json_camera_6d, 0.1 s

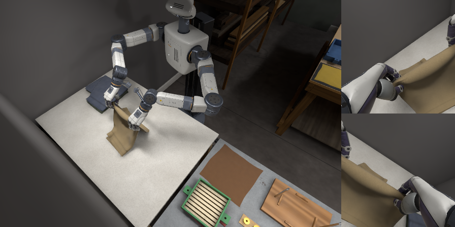R -349 -48 1176, 4 65 76, -71 56 -43, 3, tips 15 42 122, 18 61 125, 3 60 126, -12 54 122, -28 55 110. L -205 66 1088, -10 54 84, 71 -55 44, 3, tips 19 -42 123, 25 -60 125, 4 -59 126, -12 -54 120, -28 -55 109. Base. Camera 1061, -2 -61 -80
{"right": {"position": [-0.349, -0.048, 1.176], "rotation": [0.707, 0.521, -0.479, -0.706, 0.559, -0.435], "gripper": 0.003, "thumb": [0.015, 0.042, 0.122], "index": [0.018, 0.061, 0.125], "middle": [0.003, 0.060, 0.126], "ring": [-0.012, 0.054, 0.122], "little": [-0.028, 0.055, 0.110]}, "left": {"position": [-0.205, 0.066, 1.088], "rotation": [-0.701, -0.635, 0.323, 0.706, -0.554, 0.441], "gripper": 0.003, "thumb": [0.019, -0.042, 0.123], "index": [0.025, -0.060, 0.125], "middle": [0.004, -0.059, 0.126], "ring": [-0.012, -0.054, 0.120], "little": [-0.028, -0.055, 0.109]}, "base": [0.000, 0.000, 0.000]}

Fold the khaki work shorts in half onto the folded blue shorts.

{"right": {"position": [-0.350, -0.066, 1.152], "rotation": [0.706, 0.522, -0.478, -0.707, 0.558, -0.434], "gripper": 0.000, "thumb": [0.020, 0.072, 0.106], "index": [0.020, 0.040, 0.117], "middle": [0.004, 0.047, 0.120], "ring": [-0.012, 0.054, 0.122], "little": [-0.028, 0.055, 0.110]}, "left": {"position": [-0.205, 0.047, 1.063], "rotation": [-0.701, -0.635, 0.324, 0.706, -0.554, 0.441], "gripper": 0.000, "thumb": [0.020, -0.073, 0.106], "index": [0.020, -0.039, 0.116], "middle": [0.004, -0.048, 0.121], "ring": [-0.012, -0.053, 0.120], "little": [-0.027, -0.055, 0.109]}, "base": [0.000, 0.000, 0.000]}
